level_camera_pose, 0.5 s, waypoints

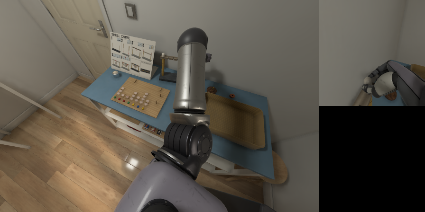R 309 449 675, 18 65 74, 98 -3 -20, 9, tips 13 24 104, 13 54 105, 5 37 57, -8 35 51. Base. Head -55 58. Camera 1492, 0 85 53, 100 0 0
R577612419518565574598497480009t500500500i500500500m500500500r500500500 B500500500 E500500

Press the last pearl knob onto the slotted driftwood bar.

R578612419518564574598496479000t500504499i500496499m500500501 B499500500
